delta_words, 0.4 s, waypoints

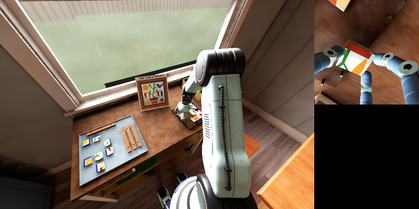R 189 657 506, -3 100 -4, -78 -5 -62, 43, tips 0 -47 147, 17 11 149, -19 10 148. Base. Camera 717, 0 72 69, 100 0 0

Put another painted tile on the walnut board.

R right 47 down 4 away 13 cw 6 tipright 1 close 14t500504499i498496499m501497499
